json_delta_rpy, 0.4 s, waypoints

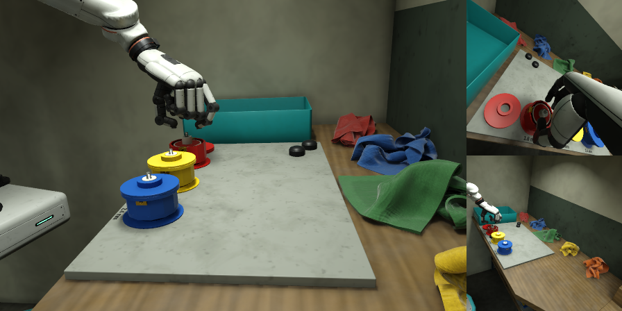R 444 335 894, 0 -2 -100, 100 7 0, 28, tips 23 32 154, 23 101 156, 9 62 105, -14 57 94, -30 55 84. Base. Camera 898 -397 1095, -40 87 -30, 92 40 -5

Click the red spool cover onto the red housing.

{"arm": {"position": {"x": -23.1, "y": 73.5, "z": -26.6}, "rotation": {"roll": 1.2, "pitch": -0.2, "yaw": 28.5}, "thumb": {"thumb_x": -0.1, "thumb_y": -0.1, "thumb_z": 0.0}, "index": {"index_x": 0.0, "index_y": 0.0, "index_z": -0.1}, "middle": {"middle_x": 0.0, "middle_y": 0.1, "middle_z": -0.6}, "ring": {"ring_x": -0.1, "ring_y": 0.2, "ring_z": -0.3}, "little": {"little_x": -0.1, "little_y": 0.3, "little_z": -0.3}}, "base": {"forward": 0.0, "left": 0.1, "turn_left": 0.0}}
